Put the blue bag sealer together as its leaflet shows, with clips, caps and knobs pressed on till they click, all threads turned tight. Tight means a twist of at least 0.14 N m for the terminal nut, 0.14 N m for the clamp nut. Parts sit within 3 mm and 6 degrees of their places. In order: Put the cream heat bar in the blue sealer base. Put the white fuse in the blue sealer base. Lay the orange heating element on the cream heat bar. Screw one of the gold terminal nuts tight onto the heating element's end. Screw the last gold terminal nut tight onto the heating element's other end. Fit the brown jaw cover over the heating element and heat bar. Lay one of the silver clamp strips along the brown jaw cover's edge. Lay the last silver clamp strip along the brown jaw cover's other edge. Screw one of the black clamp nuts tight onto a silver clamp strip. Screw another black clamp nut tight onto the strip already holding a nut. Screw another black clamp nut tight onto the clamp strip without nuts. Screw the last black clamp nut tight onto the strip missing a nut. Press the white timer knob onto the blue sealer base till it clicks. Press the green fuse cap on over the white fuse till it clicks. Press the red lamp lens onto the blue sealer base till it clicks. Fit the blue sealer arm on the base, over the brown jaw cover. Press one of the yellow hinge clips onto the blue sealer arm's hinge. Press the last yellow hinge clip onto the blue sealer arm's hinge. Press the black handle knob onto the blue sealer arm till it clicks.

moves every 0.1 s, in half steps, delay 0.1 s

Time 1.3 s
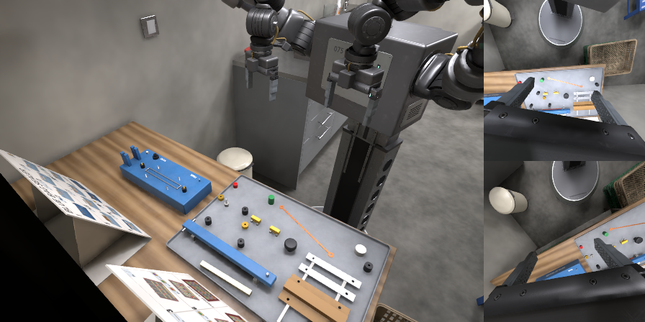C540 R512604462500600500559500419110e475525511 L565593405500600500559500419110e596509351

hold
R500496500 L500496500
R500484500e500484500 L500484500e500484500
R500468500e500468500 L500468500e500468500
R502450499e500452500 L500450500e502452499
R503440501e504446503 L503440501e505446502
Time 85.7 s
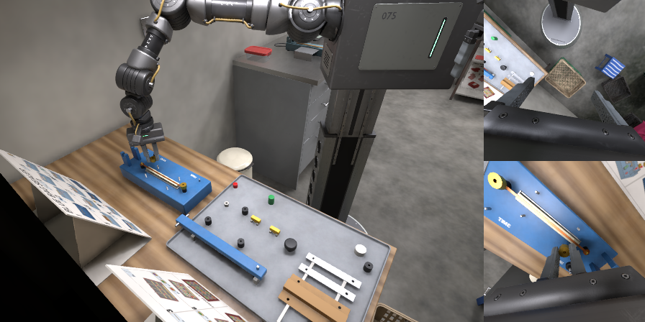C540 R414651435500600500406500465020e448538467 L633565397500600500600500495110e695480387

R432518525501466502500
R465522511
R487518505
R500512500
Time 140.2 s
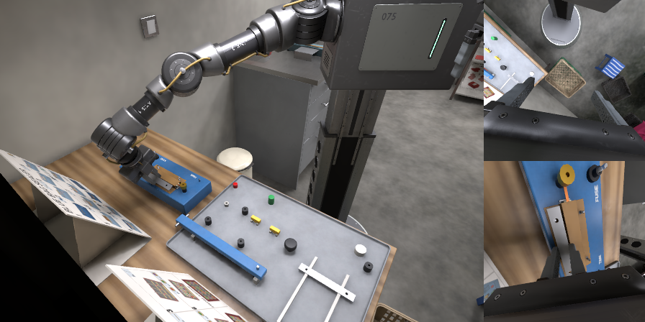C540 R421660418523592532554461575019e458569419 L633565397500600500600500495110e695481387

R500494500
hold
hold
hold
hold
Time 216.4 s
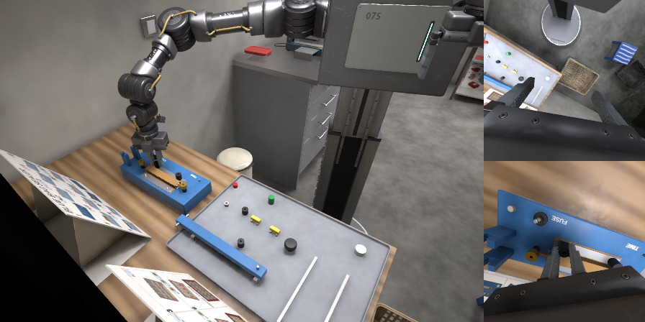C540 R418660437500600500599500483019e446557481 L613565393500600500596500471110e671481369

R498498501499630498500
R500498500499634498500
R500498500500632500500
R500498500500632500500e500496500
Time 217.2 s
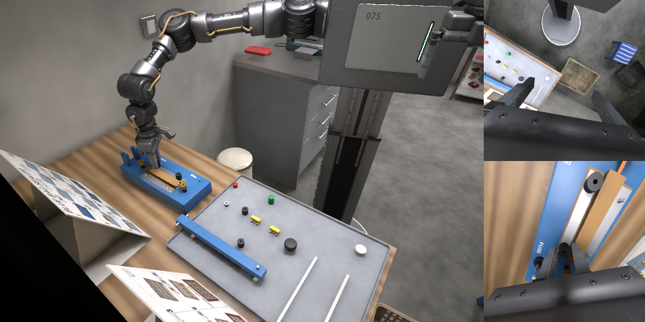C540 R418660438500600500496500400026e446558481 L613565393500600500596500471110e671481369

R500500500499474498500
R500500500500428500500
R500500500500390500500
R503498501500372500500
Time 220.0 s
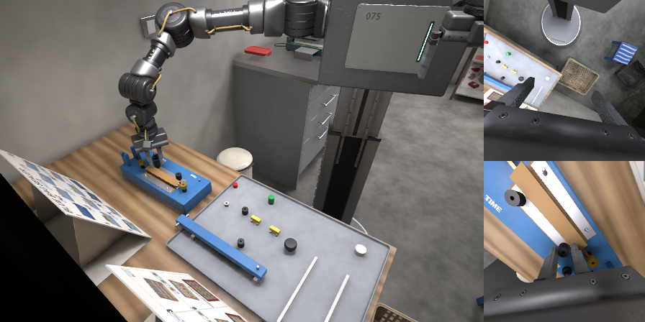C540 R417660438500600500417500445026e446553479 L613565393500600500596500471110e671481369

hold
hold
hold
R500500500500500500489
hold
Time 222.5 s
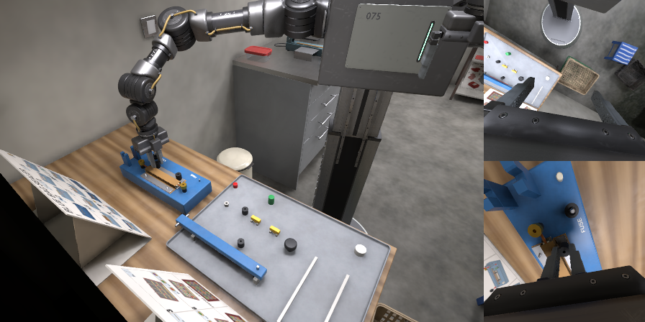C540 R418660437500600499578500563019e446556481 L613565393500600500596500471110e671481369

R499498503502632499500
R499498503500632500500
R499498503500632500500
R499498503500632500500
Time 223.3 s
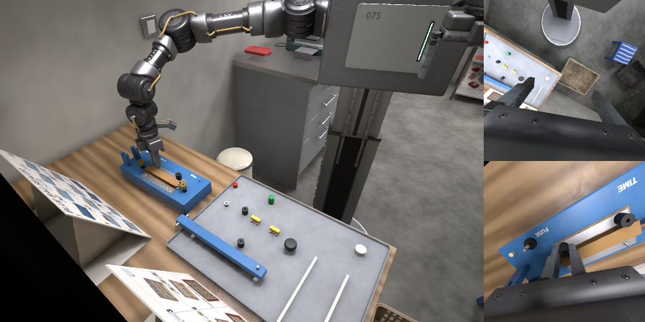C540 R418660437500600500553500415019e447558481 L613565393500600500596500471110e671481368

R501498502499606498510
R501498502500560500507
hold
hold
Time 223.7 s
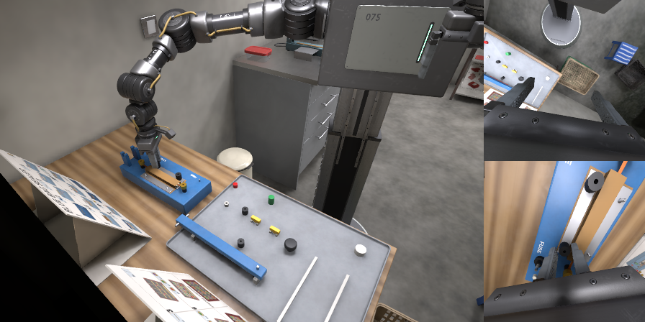C540 R418660438500600500497500400026e447558481 L613565393500600500596500471110e671481369

R501500497499474498500
R501500497499430498500
R502500499500390500500
R501500502501374502500
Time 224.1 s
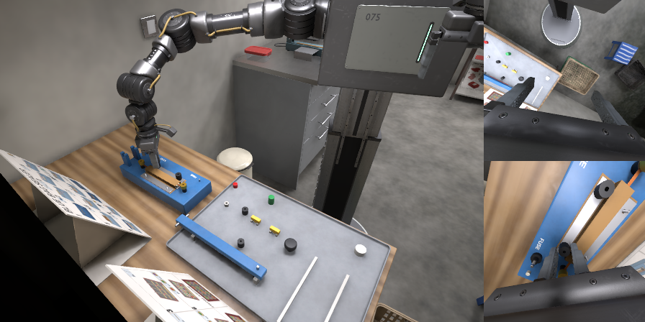C540 R418660438501600500523500403026e446558481 L613565393500600500596500471110e671481369

R501500502500370500500
R500498500500368500500e501490497
R500498500500368500500
R500498500498368501500
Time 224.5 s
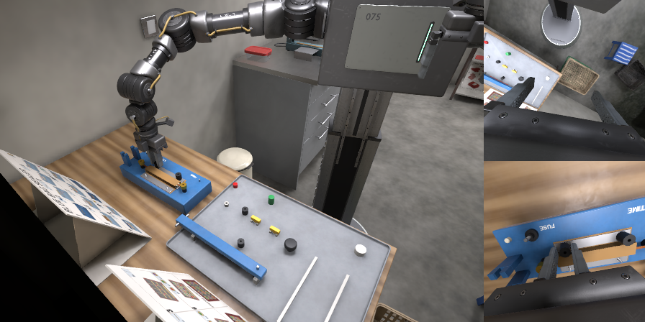C540 R418660438500600500588500452026e446558481 L613565393500600500596500471110e671481369

R500500500500368500500
R501500502500370500500
R500500500500368500500
R500500500498368501500
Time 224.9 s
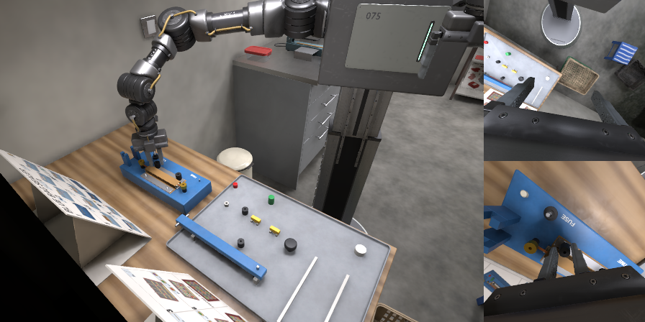C540 R418660438501600500594499534026e446557480 L613565393500600500596500471110e671481369

R500500500498368501500
R500500500499370503500
R500500500501370502500e500490496
R500498500500368500500
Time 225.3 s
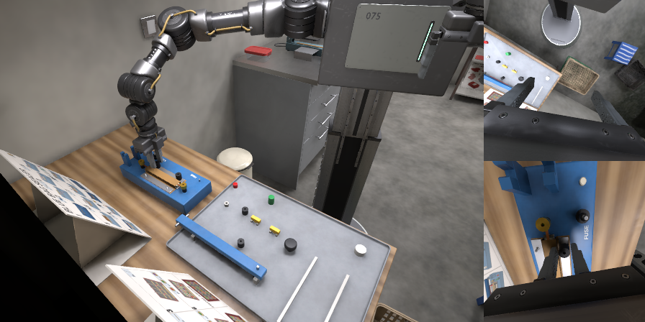C540 R418660438500600500537500593026e446556481 L613565393500600500596500471110e671481369

R500498500500370500500
R500500500500370500500
R500500500500370500500
R500500500498370501500
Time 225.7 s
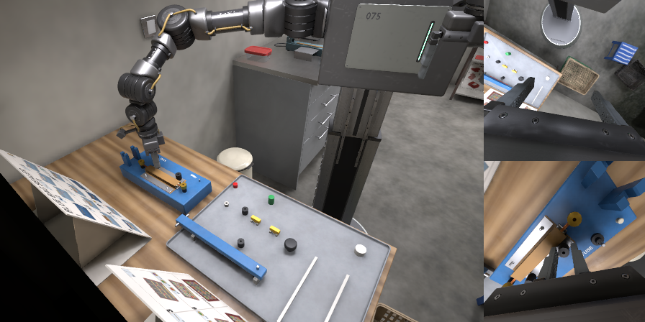C540 R418660438500600500455500589026e446555480 L613565393500600500596500471110e671481369

R500500500498370501500
R500500500498370501500
R500498500500368500500e499492494
R500498500501368502500
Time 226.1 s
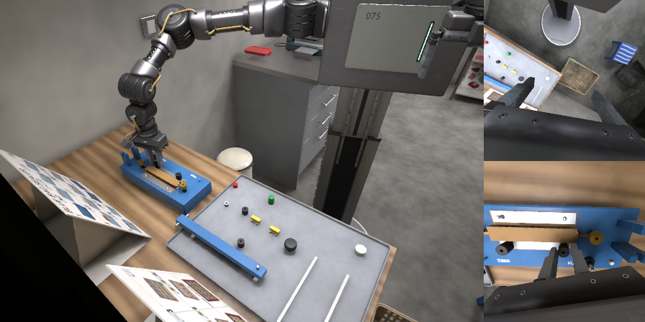C540 R417660438500600500403500525026e446555480 L613565393500600500596500471110e671481369

R502498499500370500500
R502500499500368500500
R502500499500394500500
R500500500500440500500
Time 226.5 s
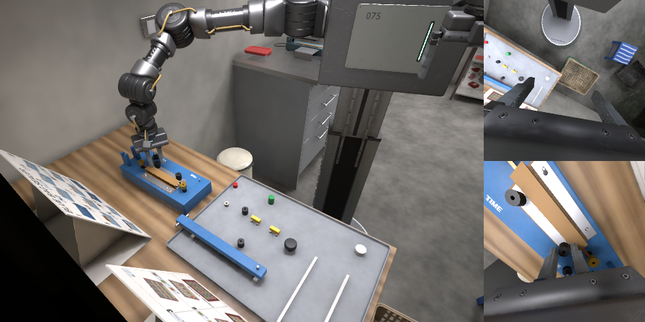C540 R418660438500600500417500445026e446554479 L613565393500600500596500471110e671481369

R500500500500478500500
hold
hold
R500500500500502500489
hold
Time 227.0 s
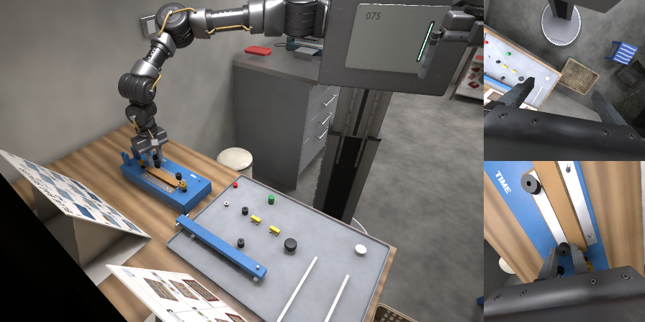C540 R417660438500600500428500431026e446554478 L613565393500600500596500471110e671481369

hold
hold
R500498500500508500492
R500498500500546500500
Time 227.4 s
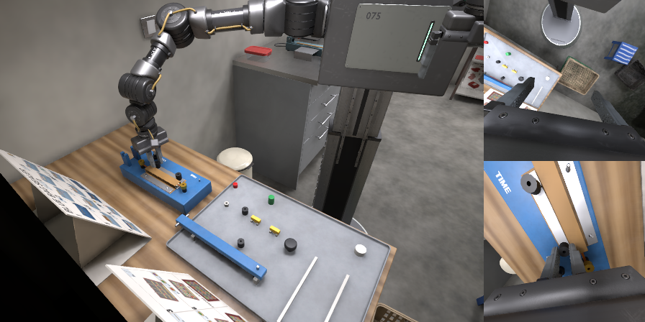C540 R418660438501600500427501432019e446554478 L613565393500600500596500471110e671481369

R500498500500592500500
R500498500500622500504
R499498498500630500500e500498500
R499498498500632500500
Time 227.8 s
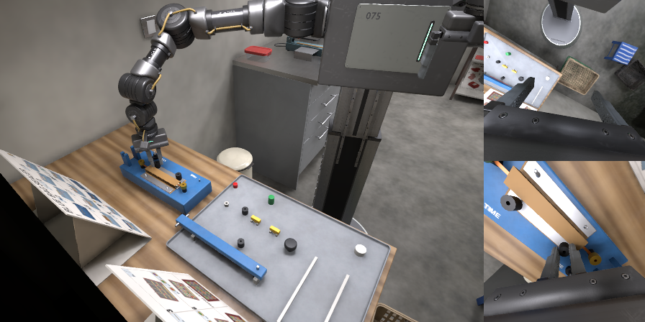C540 R418660438500600500404500472019e446554479 L613565393500600500596500471110e671481369

R497498499500634500500
R497498499500632500500
R497498499500632500500
R498498501500630500500
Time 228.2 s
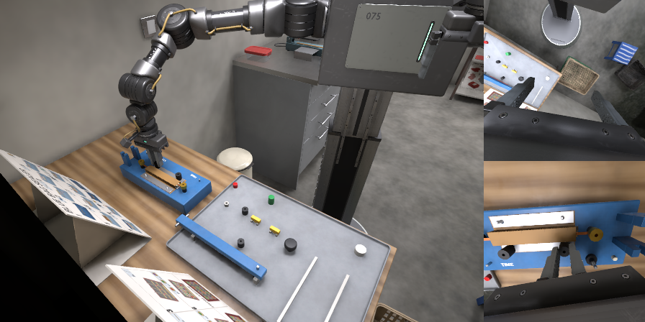C540 R418660438501600500416500554019e446555479 L613565393500600500596500471110e671481369

R498498501500632500500
R498498501500632500500
R498498501500632500500
R498498501500632500500
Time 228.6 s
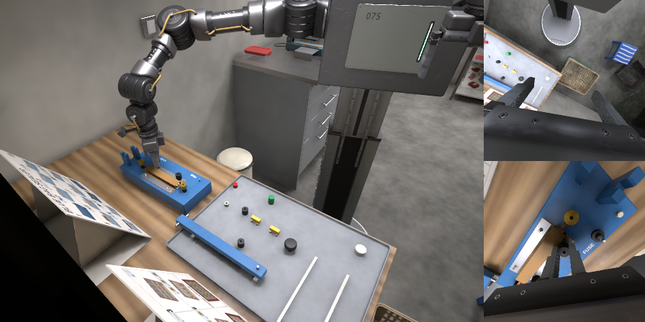C540 R418660438500600500484500599019e446556480 L613565393500600500596500471110e671481369

R498498501502632499500e501496497
R498498501502634499500
R498498501502632499500
R498498501500632500500
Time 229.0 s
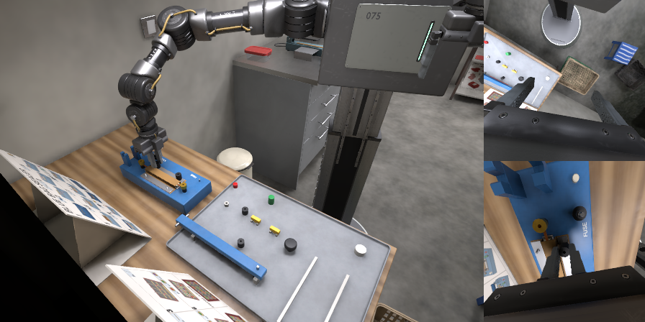C540 R418660438500600500564500577019e446556480 L613565393500600500596500471110e671481369

R499498503500630500500
R499498503500632500500
R499498503500630500500
R498498501499632498500
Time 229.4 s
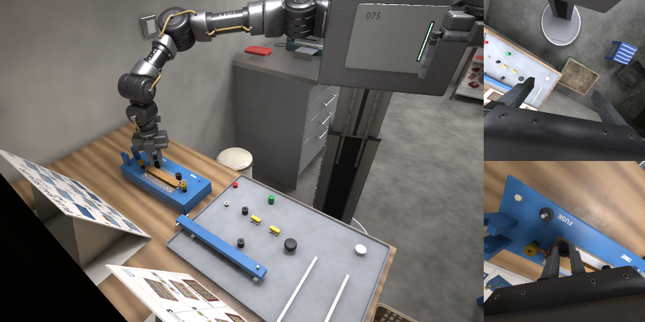C540 R418660438500600500600500504019e446557481 L613565393500600500596500471110e671481369

R498498501499632498500
R500498500499632498500
R500498500500632500500
R500498500500632500500e500496500
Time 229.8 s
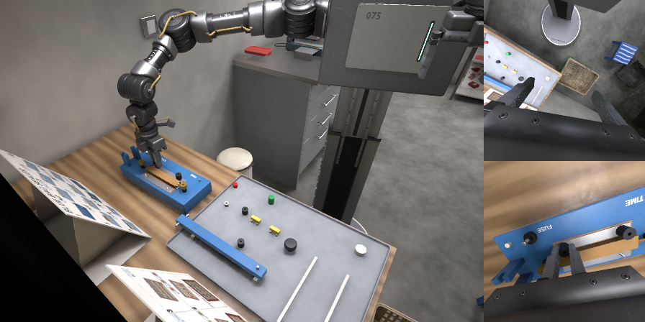C540 R418660438500600500569500428019e447558481 L613565393500600500596500471110e671481369

R500498500500626500510
R500498500500586500507
hold
R500498500499508498500
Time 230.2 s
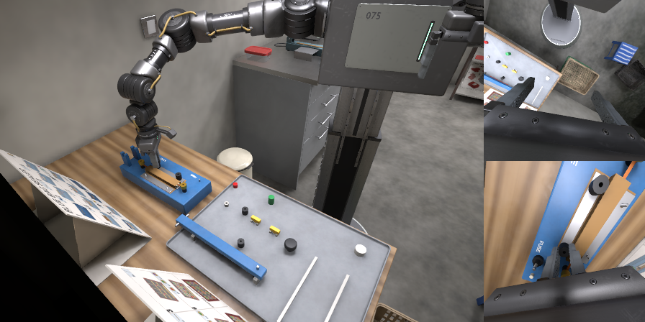C540 R418660438500600500499500400020e447558481 L613565393500600500596500471110e671481369

R500498500499492498500
R500500500500452500500
R501500502501408502500
R503500501501376502500
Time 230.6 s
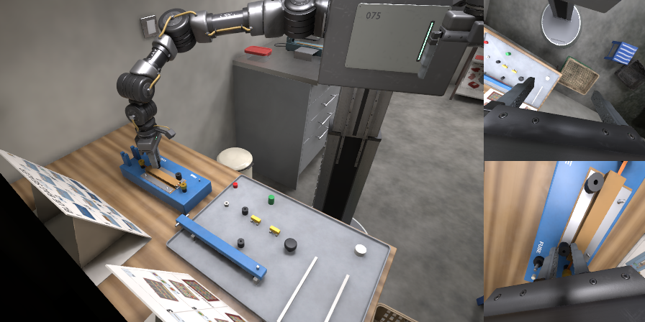C540 R417660438500600500504500400026e447558481 L613565393500600500596500471110e671481369

R503498501500368500500
R500498500500368500500
R500500500500366500500
R500500500500366500500
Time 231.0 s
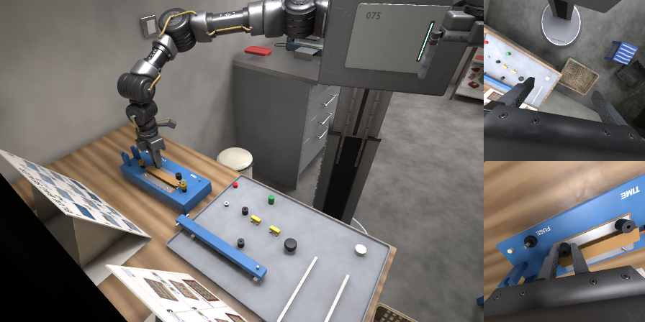C540 R418660438500600500576500435026e447558481 L613565393500600500596500471110e671481369

R500500500500366500500
R501500502500368500500e497492495
R501500502500368500500
R500498500498366501500
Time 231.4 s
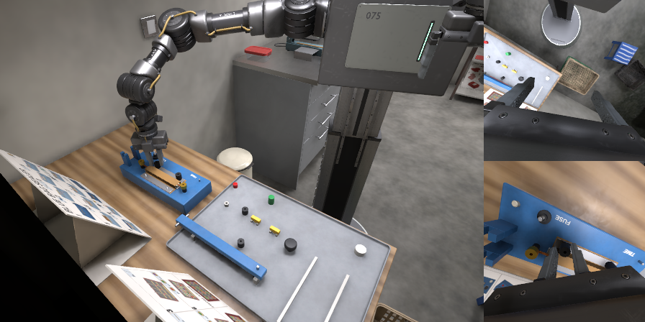C540 R418660438501600500599499515026e446557481 L613565393500600500596500471110e671481369

R500498500498368501500
R500500500499368503500
R500500500501368502500
R500500500501366502500
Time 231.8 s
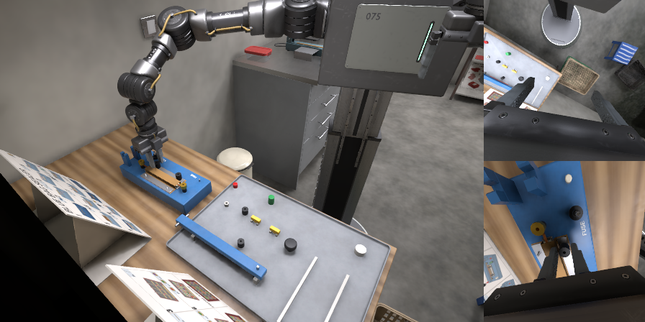C540 R418660438500600500554500584026e446556480 L613565393500600500596500471110e671481369

R500500500500368500500
R500500500500366500500e501490497
R500498500500368500500
R500498500500366500500
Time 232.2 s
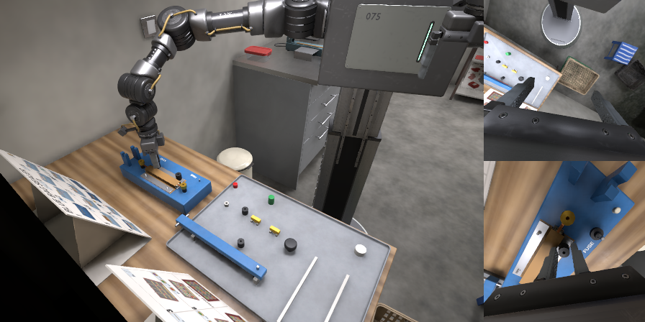C540 R418660438500600500471500596026e446556480 L613565393500600500596500471110e671481369

R500500500500368500500
R500500500498368501500
R500500500498376501500
R500500500500414500500
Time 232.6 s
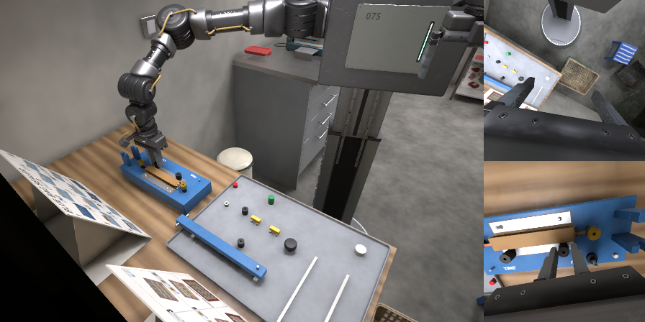C540 R417660438500600500409500541026e446555479 L613565393500600500596500471110e671481369

R500500500500460500500
hold
R501498502500500500500
hold
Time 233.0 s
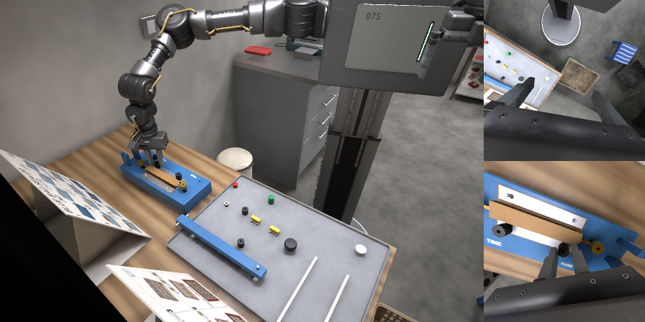C540 R417660438500600500400500504026e446555479 L613565393500600500596500471110e671481369

hold
R502500499500500500474
hold
hold
hold
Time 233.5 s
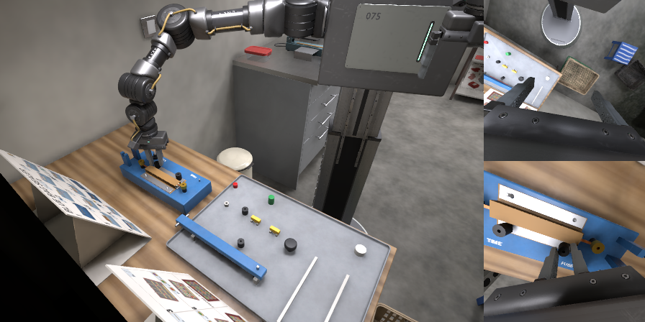C540 R418660438500600500400500504019e446555479 L613565393500600500596500471110e671481369

R498500501
hold
R498500501500526500500
R498500501500574500500
R498500501500616500500e501496502
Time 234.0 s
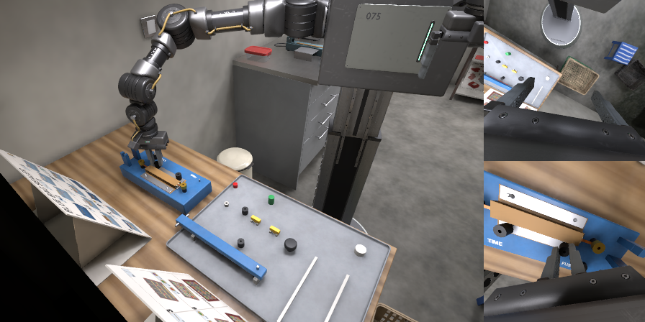C540 R418660438500600500400500508019e446555479 L613565393500600500596500471110e671481369

R498500501500634500500
R498500501500638500500
R498500501500638500500
R498500501500638500500
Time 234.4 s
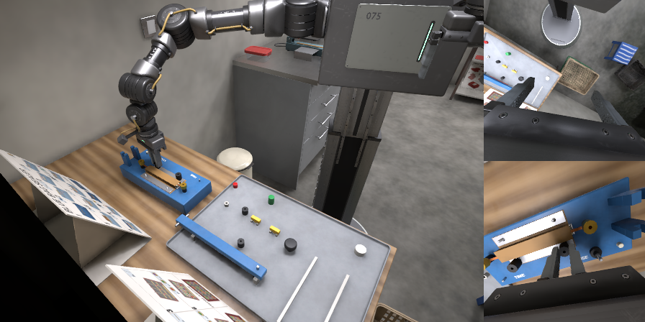C540 R418660438500600500435500576019e446555480 L613565393500600500596500471110e671481369

R498500501500640500500
R498500501500640500500
R498500501500638500500
R498500501499638498500
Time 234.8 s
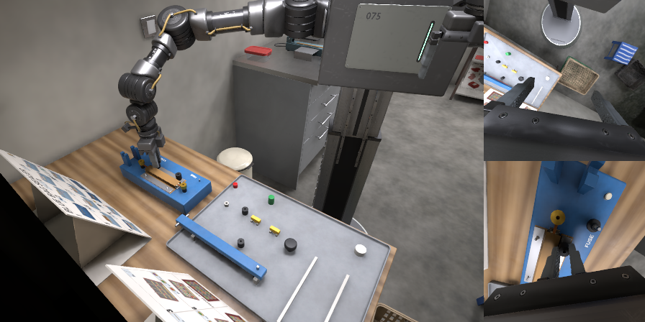C540 R418660438500600500518500598019e446556480 L613565393500600500596500471110e671481369

R498500501499636498500
R498500501500638500500e500498500
R498500501502638499500
R498500501502638499500
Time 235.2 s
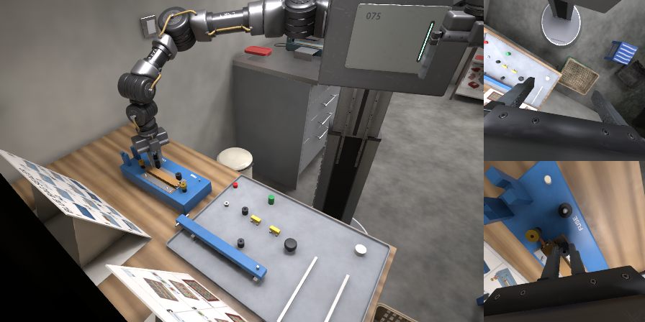C540 R418660438500600500587500549019e446557481 L613565393500600500596500471110e671481369

R498500501500638500500
R500500500500612500500
R500500500500564500500
hold
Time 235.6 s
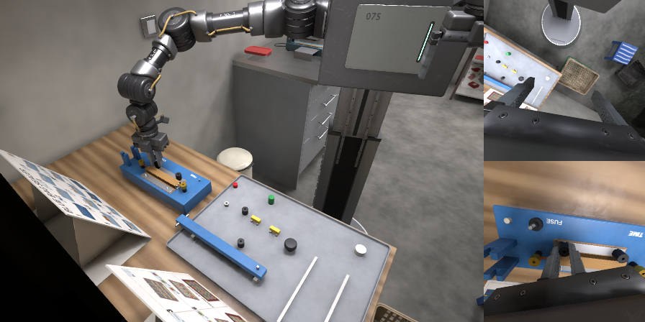C540 R418660438500600500594500467019e446557481 L613565393500600500596500471110e671481369

hold
hold
R500498500500500500511
hold
